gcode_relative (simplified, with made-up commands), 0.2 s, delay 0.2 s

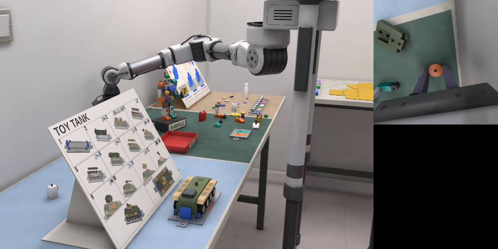R 820 -32 13, 0 0 -100, 100 3 0, 33. Base. Camera 5 1373 520, 33 -90 -28, -94 -34 1

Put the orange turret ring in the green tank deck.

G91 G1 X-5.3 Y3.3 Z40.7 A0.0 B0.0 C0.0 S28.8
